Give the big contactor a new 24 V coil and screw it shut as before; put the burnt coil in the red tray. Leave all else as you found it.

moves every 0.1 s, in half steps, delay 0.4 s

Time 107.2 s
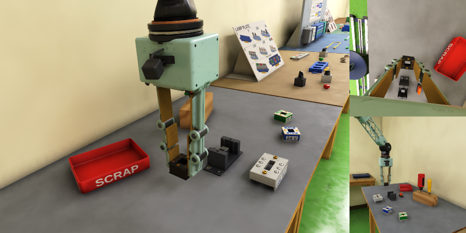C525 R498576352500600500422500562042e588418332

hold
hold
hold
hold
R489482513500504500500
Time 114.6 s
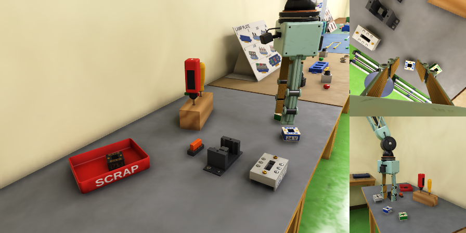C525 R577579414498600500517501599065e627396372

R498506499
hold
R500500500
hold
hold
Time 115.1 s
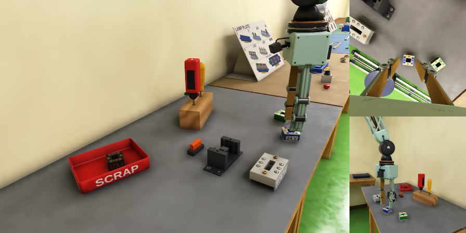C525 R582585415500600499519501598065e626399376

R499516502
R499530504502498501500
R499542504
R500542500
R500528500
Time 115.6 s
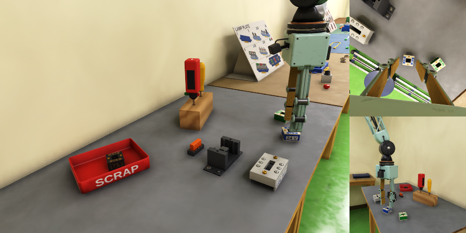C525 R582586415500600499519500598065e625399376

hold
hold
R500500500500500500466
hold
hold
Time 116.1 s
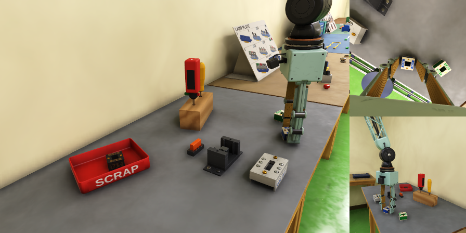C525 R582595416500600500518500598065e622405379

hold
hold
hold
hold
hold
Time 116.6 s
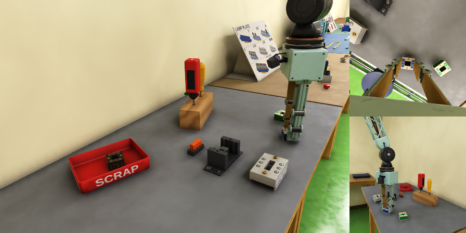C525 R582594416500600500518500598043e622405379

R500488500
R496474499
R482458491500490500500
R463450484500480500500
R451454477501472498500
R444466472500468500500
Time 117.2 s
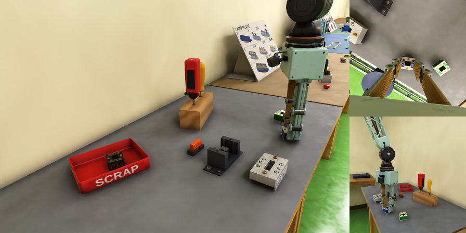C525 R582593415500600500518500598042e622404379

R440472471498466499500
R440474471497466501500
R440478473499466502500
R442482472499466502500
R442484472499466502500
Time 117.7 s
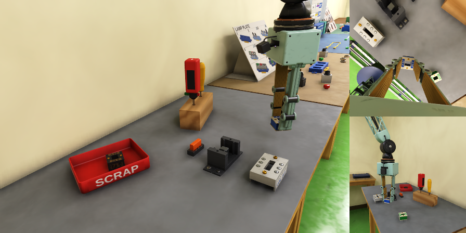C525 R570581410501600501495499600042e621398370

R440486471499466502500
R440488471499468502500
R440490471499466502500
R442494474499466502500
R442496472499468502500
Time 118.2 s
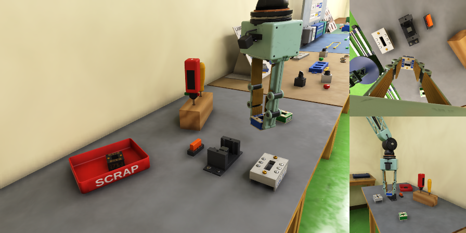C525 R554576402501600500462500593042e615399362

R440500471499466504500
R442506472499468504500
R455516479499474502500
R465526485499480502500
R482528491
